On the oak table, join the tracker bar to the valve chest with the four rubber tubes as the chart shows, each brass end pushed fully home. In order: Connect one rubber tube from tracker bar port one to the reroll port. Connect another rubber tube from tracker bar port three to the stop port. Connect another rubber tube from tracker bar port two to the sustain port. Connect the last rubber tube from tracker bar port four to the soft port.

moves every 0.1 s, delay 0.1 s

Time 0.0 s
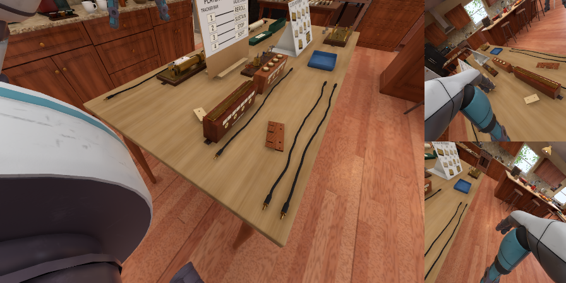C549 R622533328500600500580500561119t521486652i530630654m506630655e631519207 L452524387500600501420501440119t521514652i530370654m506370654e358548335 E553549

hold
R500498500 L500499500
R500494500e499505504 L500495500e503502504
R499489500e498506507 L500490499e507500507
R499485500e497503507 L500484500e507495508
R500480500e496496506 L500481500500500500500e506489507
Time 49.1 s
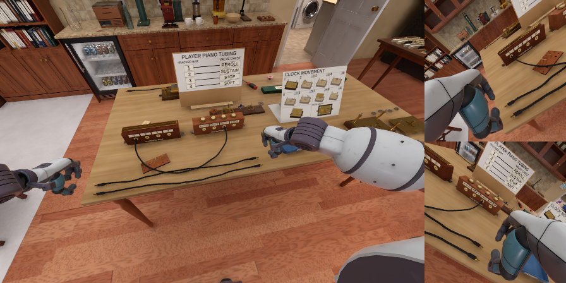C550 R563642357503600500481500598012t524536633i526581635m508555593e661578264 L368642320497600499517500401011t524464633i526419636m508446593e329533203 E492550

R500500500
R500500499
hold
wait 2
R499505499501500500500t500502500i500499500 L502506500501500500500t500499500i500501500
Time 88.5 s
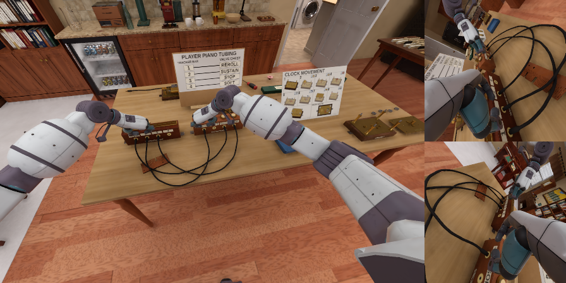C550 R489645402501592539400505492011t524536633i526580635m509555592e600604317 L410644391482592534407495463011t524464633i526419635m509446593e356600262 E492550

R496460486492508500500 L474461515494472496500
R493468484492509501500 L465474523495471495500
R490473482492509501500 L458483530495470495500
R488477481492509501500e496493506 L454489534496470494500
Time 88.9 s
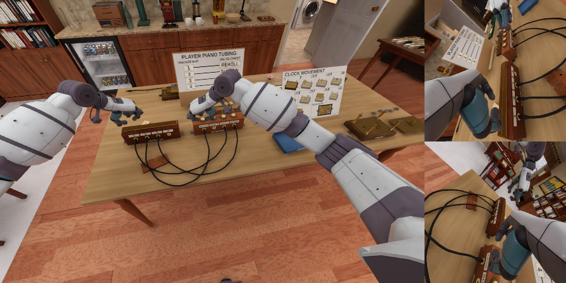C550 R487629394505596527400504505011t524536633i526581635m509554592e601599320 L395629398478596515433496426011t524464633i526419635m509446593e355593267 E492550

R487477482492509502500 L453490535497471494500
R487479481493508502500 L452492535498471494500
R487479480493508502500 L453493535499470494500
R487478480493508502500 L453492535500470494500
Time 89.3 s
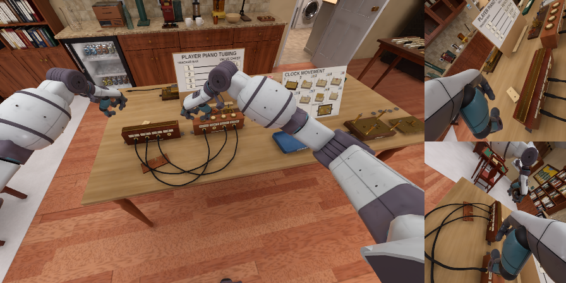C550 R481620386505598517401502517011t524536633i526581635m509554592e599598322 L376626412485599502468498405011t524464633i526419635m509446593e360590277 E492550

R488478481492509502500 L452492534500471495500
R488479481492509503500 L452493534501471495500
R488479482493508503500 L453493533502471495500
R489481483494507503500 L457493530503473495500
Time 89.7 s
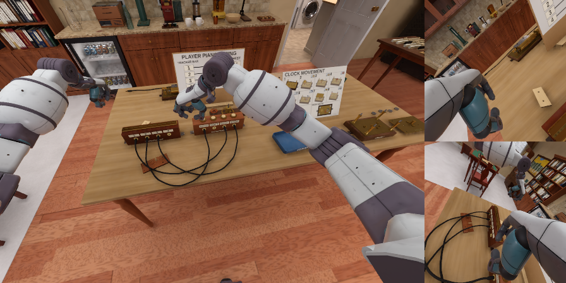C550 R477612378503600507404501527011t524536633i526581635m509554592e597597323 L359623424494600498504498400011t524464633i526419635m509446593e365587286 E492550

R491483485495506502500 L464494525503478497500
R495489490496504502500 L476497517502485499500
R497493495498503501500 L487498509501492500500
R499498498 L495500504501497501500
